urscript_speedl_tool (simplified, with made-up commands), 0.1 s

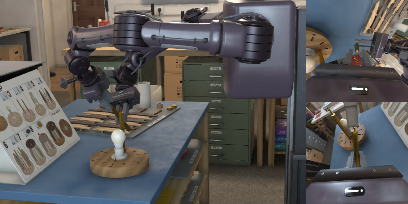R -127 473 1696, -8 57 -82, -92 28 28, 14. L -161 403 1652, 39 77 50, 8 -57 82, 27. Base. Camera 574, -1 24 97, 100 4 0

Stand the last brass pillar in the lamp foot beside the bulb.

right: speedl(in_tool([0.000, 0.000, 0.000, 0.00, 0.00, 0.00]), a=5)
right: rq_move(255)
left: speedl(in_tool([0.000, 0.002, 0.109, 0.00, 0.00, 0.00]), a=5)
left: rq_move(192)
set_base([0.000, 0.000, 0.00])
